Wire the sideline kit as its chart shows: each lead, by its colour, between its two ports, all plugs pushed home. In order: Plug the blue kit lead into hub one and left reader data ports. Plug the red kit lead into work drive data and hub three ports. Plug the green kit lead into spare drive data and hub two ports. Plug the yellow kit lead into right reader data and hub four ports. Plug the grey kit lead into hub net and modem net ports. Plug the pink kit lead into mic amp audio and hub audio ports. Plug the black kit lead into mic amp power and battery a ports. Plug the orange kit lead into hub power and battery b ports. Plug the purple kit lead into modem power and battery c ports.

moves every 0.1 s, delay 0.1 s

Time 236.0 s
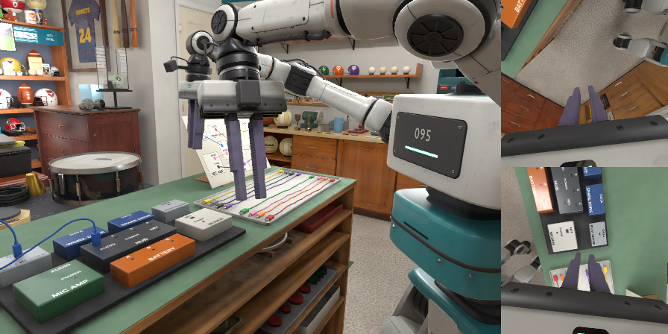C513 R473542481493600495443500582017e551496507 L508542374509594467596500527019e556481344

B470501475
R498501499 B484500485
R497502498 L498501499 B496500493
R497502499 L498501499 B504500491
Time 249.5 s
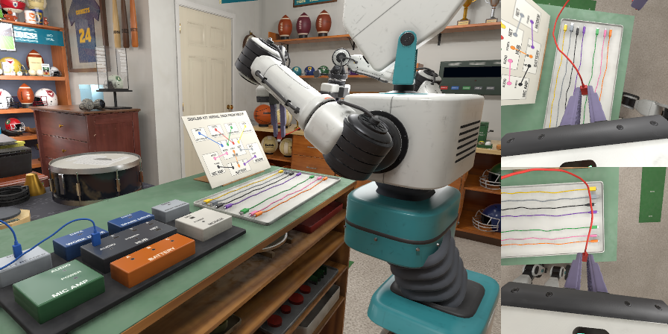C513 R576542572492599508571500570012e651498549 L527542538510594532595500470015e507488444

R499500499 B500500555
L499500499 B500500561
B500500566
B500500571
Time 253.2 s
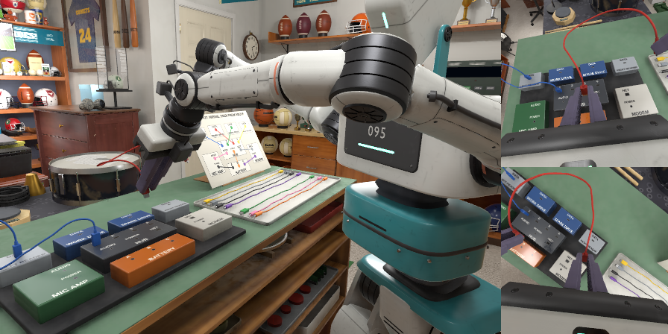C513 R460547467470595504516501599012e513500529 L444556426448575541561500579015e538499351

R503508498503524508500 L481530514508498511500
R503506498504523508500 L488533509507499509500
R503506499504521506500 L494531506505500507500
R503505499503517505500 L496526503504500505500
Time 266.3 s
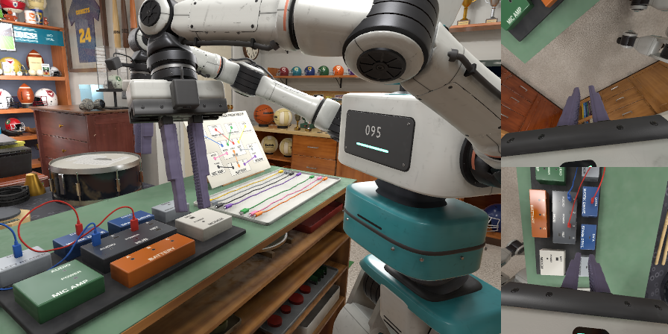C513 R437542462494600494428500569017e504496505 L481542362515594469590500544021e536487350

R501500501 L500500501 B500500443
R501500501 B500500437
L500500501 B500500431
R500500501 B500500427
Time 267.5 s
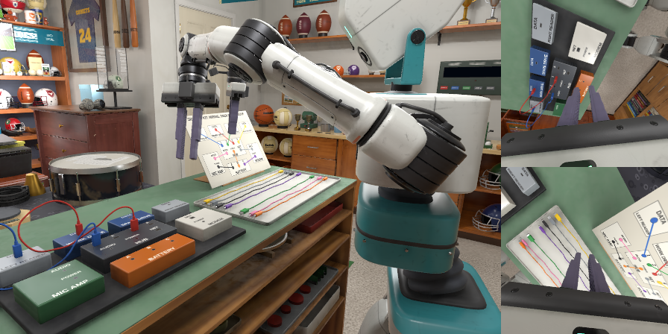C513 R490542552491600498483500599017e568496546 L466542445494594466598500482021e504487401

B500500426
B500500430
B500500436
B500500442
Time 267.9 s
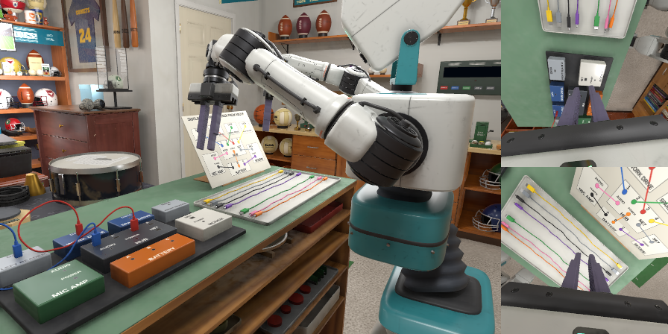C513 R521542573492600500506500600017e595496550 L474542475486594468592500461021e501487423

B500500448
R499500499 B500500454
B500500462
L499500499 B500500470
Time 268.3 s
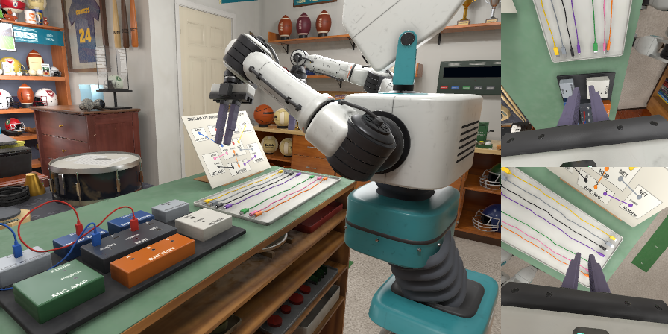C513 R546542584492600501522500598017e615496549 L483542494481594471584500446021e501487439

B500500478
B500500486
R498500500 L500500499
hold
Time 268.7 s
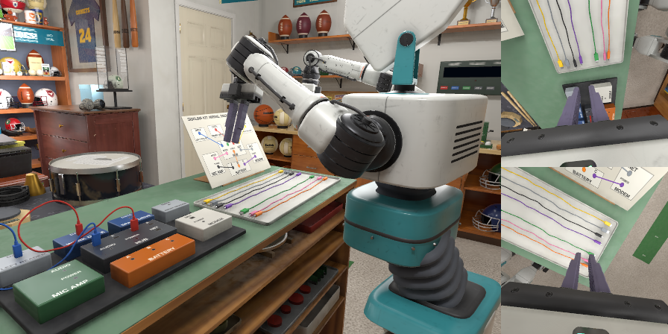C513 R558542587492600502529500596017e624496547 L489542502479594473580500440021e502487446

R499500499
hold
hold
hold
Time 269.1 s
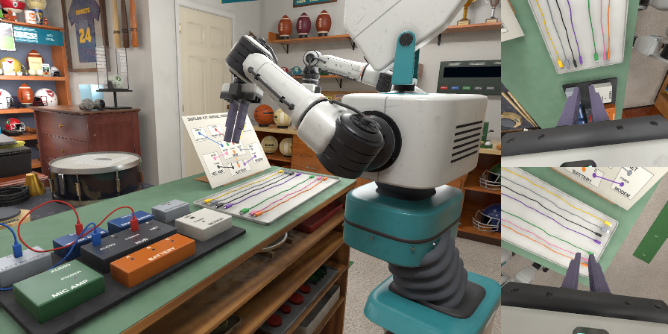C513 R557543587492600502529500596017e623496547 L488542502479594473580500440021e502487445

hold
R502507501499493496500 L502507498499500501500
R504516502498486493500 L504515496498499502500
R505522503498481490500 L505522495496498502500
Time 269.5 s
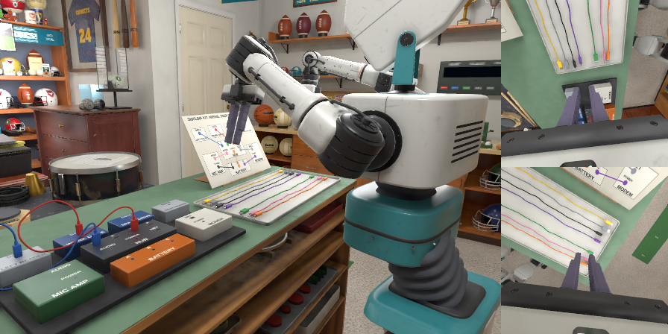C513 R558546587497600500519500598017e620498547 L489545501478593471580501441021e501487445

R506524504499479488500 L506525495496498502500
R507525504500478487500 L507525494496499503500
R507525504501477487500 L506525494496499503500
R507525504502477488500 L506525494496499503500
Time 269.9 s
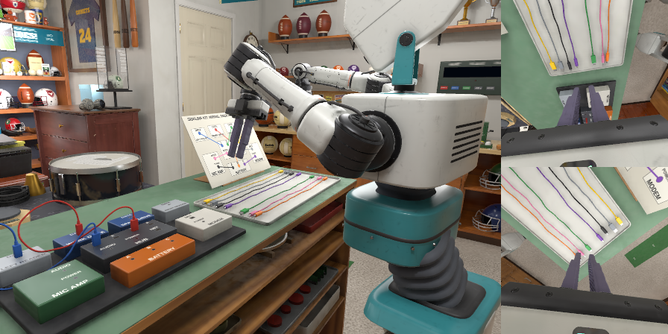C513 R561556589516599502486500599017e612502546 L492556499475590465582500442021e501491448

R507525504503477488500 L506525494496498503500
R507525504504478488500 L507525494496498503500
R507525504505478488500 L507525494496499503500
R507525504506477489500 L507525494496499502500
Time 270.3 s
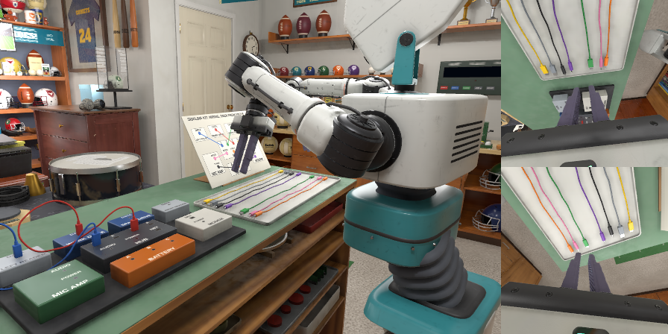C513 R563566591529595514457500590017e610504547 L495566496472587459583500444021e501495450

R507525503507477490500 L506524494496498502500
R507525503508478490500 L506525494496498503500
R506524504508479491500 L507525494496499503500
R505522504508481493500 L506522495497499502500
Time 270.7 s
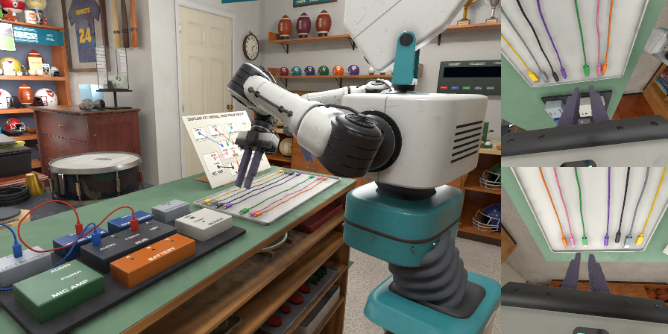C513 R566577592535587536429500570017e614507548 L497577494470583453584500446021e502501454

R505518503507484494500 L504517496498499502500
R503510501504491497500 L502510498
R501503500501497499500 L501504499499500500500
L500500500e503497501
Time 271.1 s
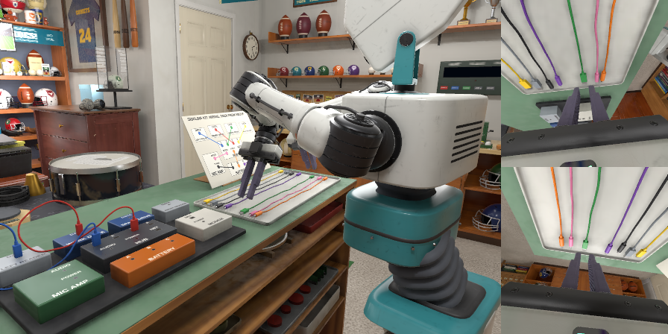C513 R568583593532581549417500555017e618508550 L499583492469581450585500447021e503505456

Le502497500
hold
R500501500 L500501500
R500507500499501500500 L500507499
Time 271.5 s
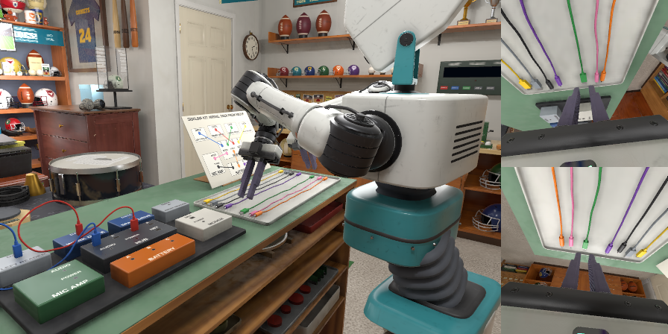C513 R568583593533581549417500555017e617508550 L499583492469581450585500447021e504505457

R500514499499503500500 L500514498
R500516499 L499516499
R500515499500502501500e496504500 L499516499501501500500
R501513500 L500513499
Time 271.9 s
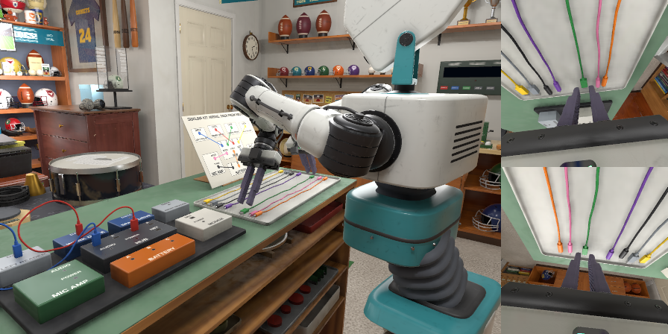C513 R568589593534581548418501558017e616510550 L499589492469581450585500447021e504507457

R500510500 L500510500
R500508500 L500508501
R500507500 L500506500
L500503500
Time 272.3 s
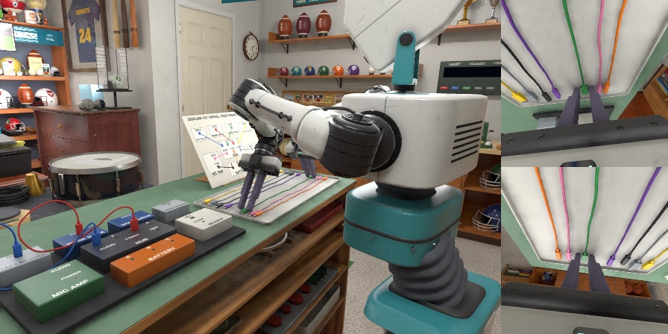C513 R568593593534581547419500558017e615512550 L499593492469581451584500446021e503509457

L500502500
hold
R500502500499500500482 L500502500500500500479
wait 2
R500502500500500500500
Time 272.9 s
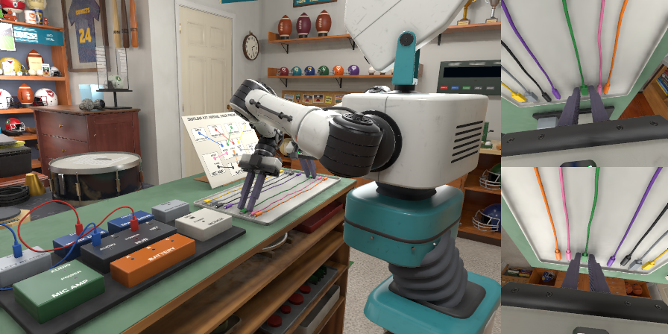C513 R568593593534581547419500558012e615512550 L499593492468581451584500446021e503510458

hold
hold
hold
hold
R499492500498500501500 L500496500
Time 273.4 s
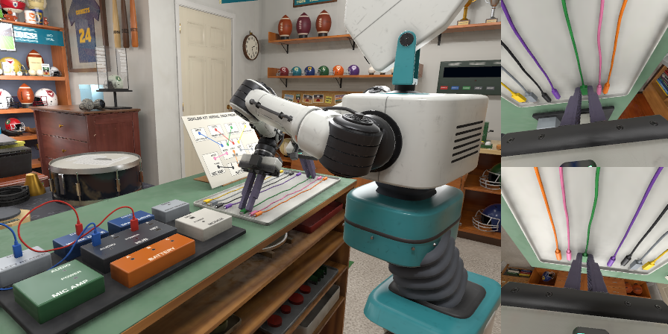C513 R568593593534581547419500558011e615512550 L499593492469581451584500446015e503510458

R498481498496501503500 L500490501502500499500
R497469496494505505500 L501482503504500497500
R496464493492510506500 L502478505505499496500
R494461492491515509500 L502477508506499496500
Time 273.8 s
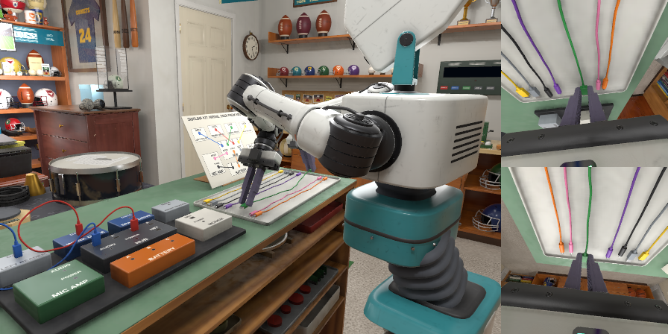C513 R567584592532586540422500562011e617509550 L499588493471584454584500446015e502507456

R493461491490519511500 L501476511507498495500
R493460490490521512500 L502474515510498493500
R492461490491521512500 L502472518512497492500
R492465490493522511500 L502472518512497492500
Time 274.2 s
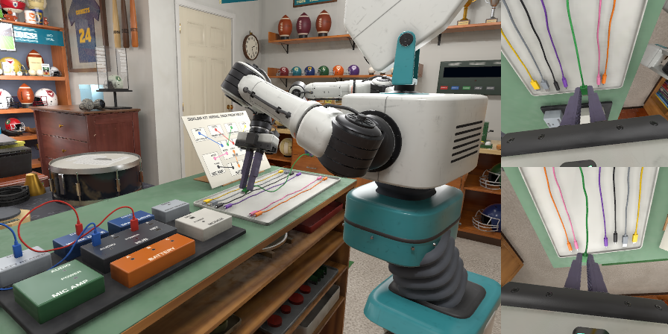C513 R564564587523596515446500584011e618503548 L500575499481593467586500449015e498499449

R493471491495523511500 L502472519512497493500
R494479492496524509500 L502472520513497493500
R494485492498524508500 L502472521513497493500e495488487
R493488492499525507500 L502474523513496493500e497490490
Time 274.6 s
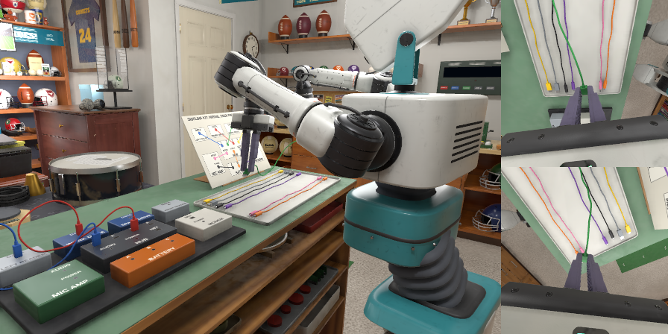C513 R561555584513599503475500597011e618500548 L501564507490598483588500453015e495495445

R494489492499525506500 L503476524513495493500
R495489493500525506500 L502478527513495493500
R494489492501525507500e513492499 L503480530513494494500
R494489492501526507500 L503482531512493495500
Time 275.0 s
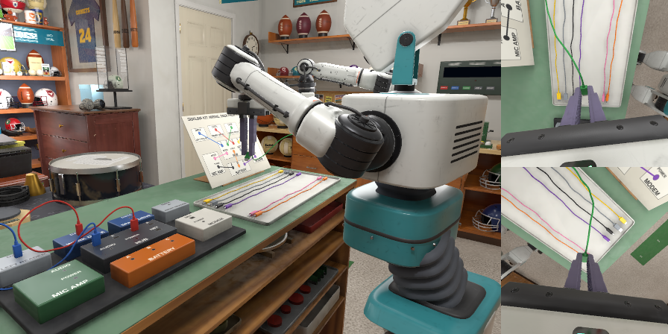C513 R559550580504600500513500599012e621499547 L501554518501600502591500459015e494492442

R495489492501526507500 L503483532513493495500
R494489492502525506500 L503484533513493495500
R494489492503525506500 L503484532513493495500
R494490493503522505500 L504485528512493496500
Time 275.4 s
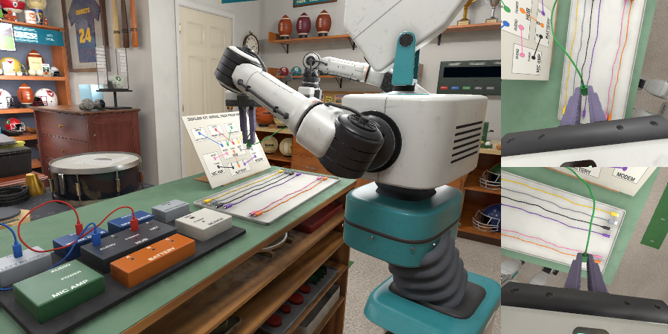C513 R556545577494600503549500587012e627495547 L502547532507598521595500469015e496492443

R496492495503518504500 L503488523510494498500
R497496497501511502500 L501493513506497499500
R499499499
hold
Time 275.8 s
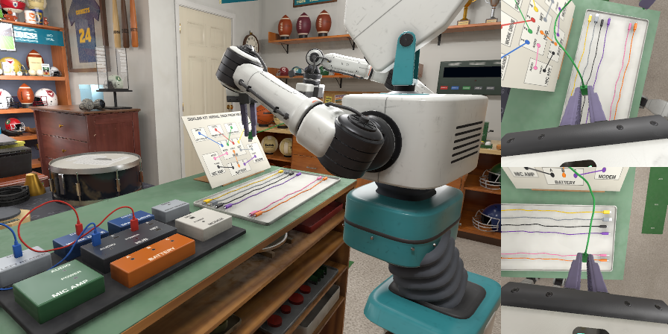C513 R555542575491599508568501574012e630493546 L503542540508594533597500476015e496492444

L500500500
hold
hold
hold
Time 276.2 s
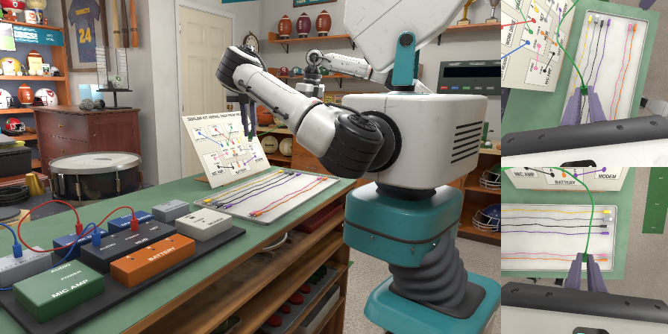C513 R555542575491599507567501574012e630493546 L503542540508594533597500476015e496492444

R500500500501500500500
hold
hold
hold
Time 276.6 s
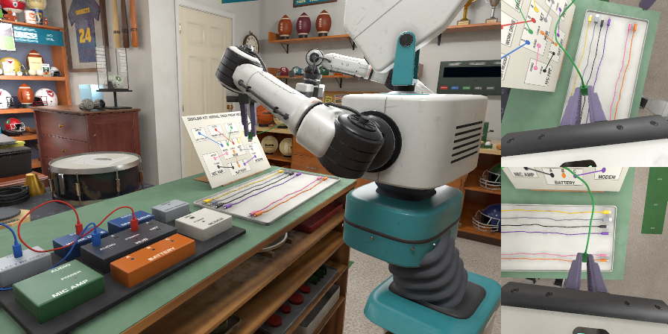C513 R555542575491599508567500574012e630493546 L503542540508594533597500476015e496492444

B500500505
B500500514
B500500524
L498500499 B500500533
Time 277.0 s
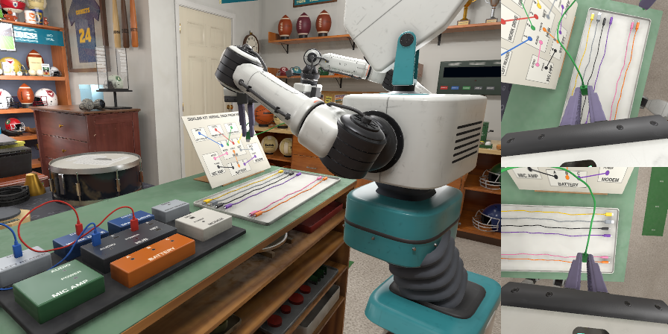C513 R551542573490599508565500576012e628493547 L500542537507594533598500478015e496492442

R499500500 B500500541
B500500549
R499500499 B500500557
R499499499 L500500499 B500500564
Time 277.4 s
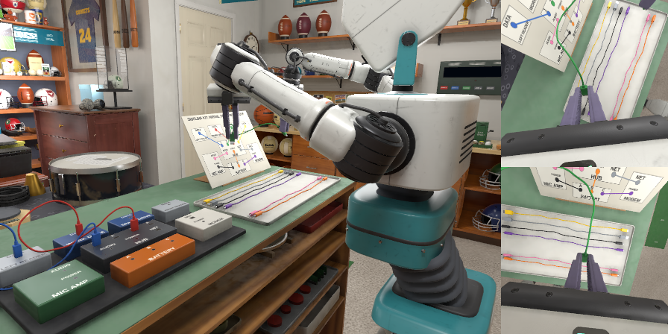C513 R528543564489599506553500585012e608493550 L484542520502594534600500494015e494492424

R499499499 B500500570
L499500499 B500500574
B500500577
B500500579
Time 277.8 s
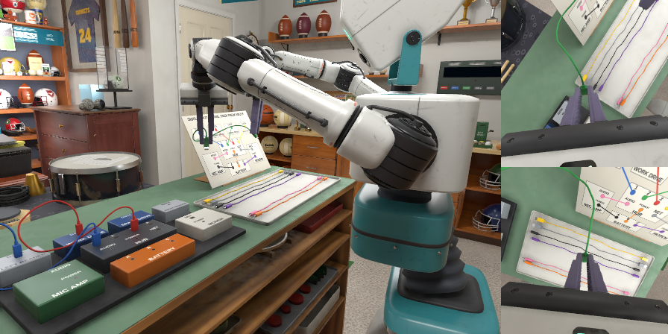C513 R499542545489599504533500595012e580493549 L466542492495594534599500516015e497492401

B500500581
B500500581
R500500499 B500500579
B500500576
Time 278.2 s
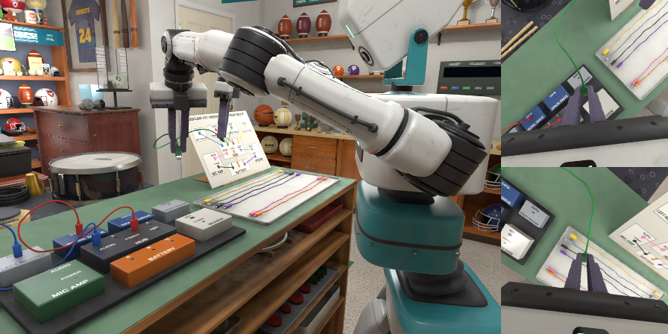C513 R476542521488599501512500599011e557493543 L455542462488594532593500537015e504492383

R500500500 B500500573
B500500569
B500500563
B500500555
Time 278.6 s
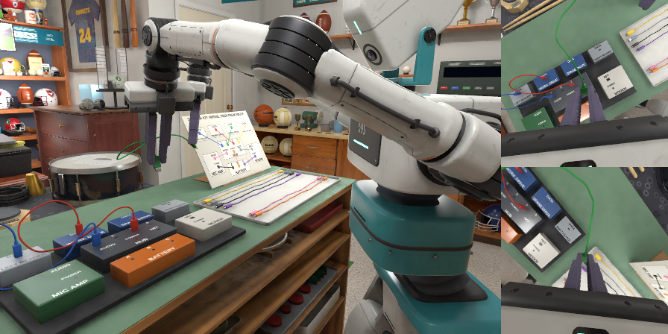C513 R459542492488599499490500599011e532493531 L450542430481594528583500556015e516492363

R500500501 B500500548
L500500501 B500500540
R500500501 L500500501 B500500531
B500500521
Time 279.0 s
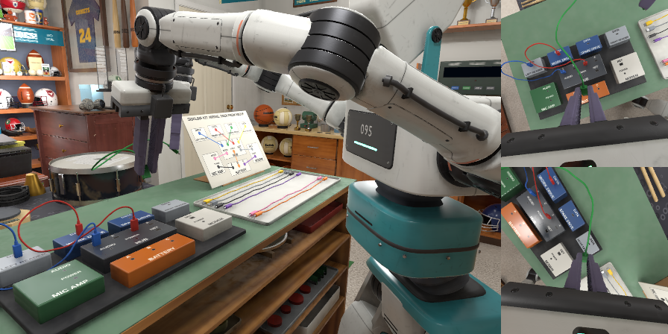C513 R451542472488599497476500597011e518493520 L451542410477594525574500567015e526492351

R501500502 L500500502 B500500512
hold
hold
hold
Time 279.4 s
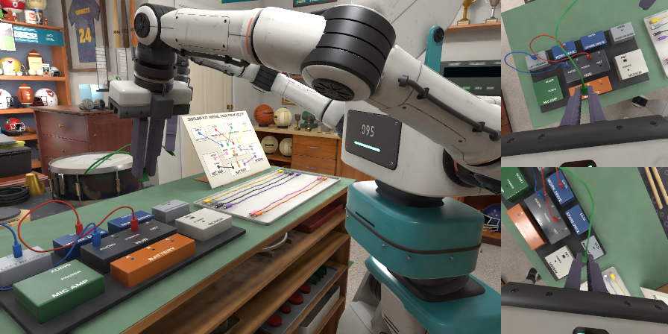C513 R450542468488599497473500596011e514493517 L452542406477594524572500569015e529492348

hold
R501502497499506503500 L492507506504498504500
R502505494499514505500 L483514513508496508500
R503506492499519507500 L477519518512494512500
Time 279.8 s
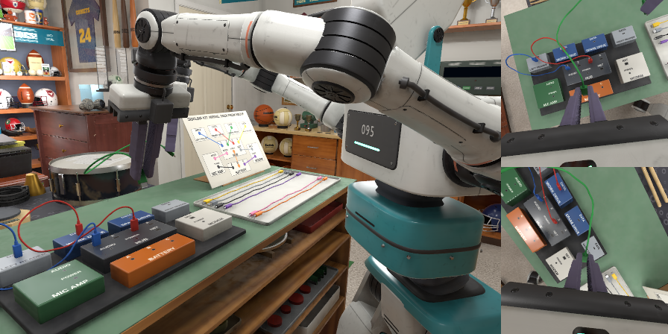C513 R450543467484599497483500599011e515493519 L448545408471591529570500571015e529494346

R504507491500521508500 L473521520513493514500
R504507491500521509500 L472522521514494515500
R504507491501522509500 L473523521513494515500
R504508491501522508500 L477525518512494514500
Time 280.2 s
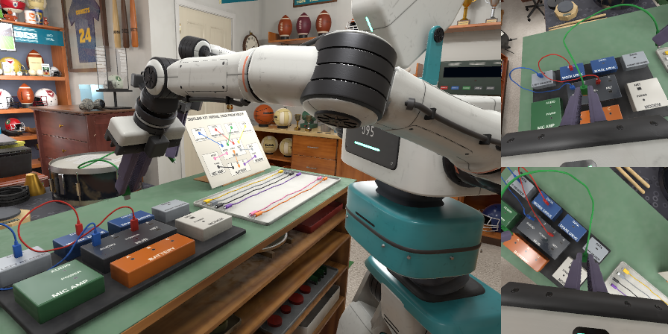C513 R452546463472596503511500599011e516492520 L438554416452578539564500577015e528499342

R504507490502522508500 L481527514510496512500
R503507490503522508500 L487530510508498510500
R503507491504522508500e495488476 L492533507506499508500
R503507492504519507500 L494531504505499506500
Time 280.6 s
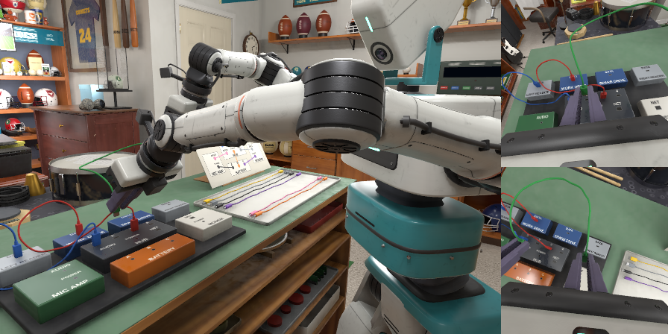C513 R453549459464592517543500590011e515489514 L431566421438563546560500580015e526506340

R503505493503516505500 L496525503504500505500
R502503496502509503500 L498514502e498504503
R501501499501503501500 L500505501
hold
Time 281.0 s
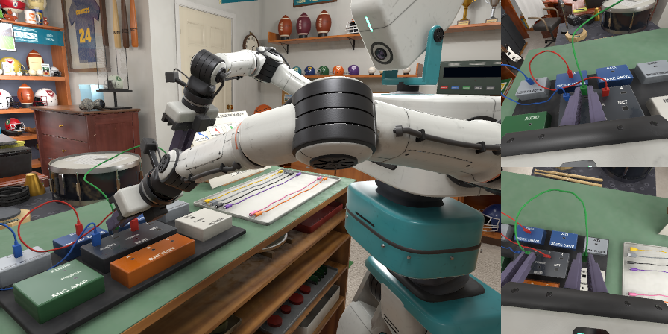C513 R454551457462588528559500581011e513486505 L429575422434557549559500580015e525511341

hold
hold
hold
hold
hold
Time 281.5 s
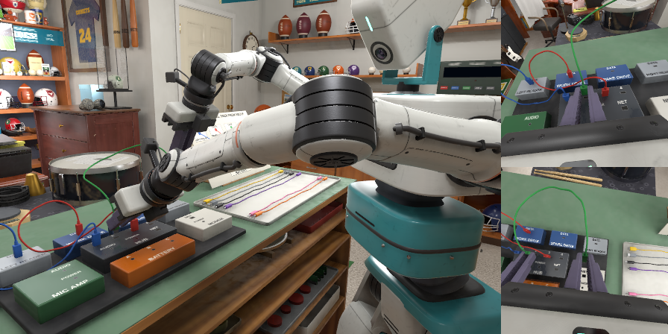C513 R454551457462588528559500581011e513486505 L429575423434558548559500580015e525510341

L500502500
L500504501
L500506501
L500506500
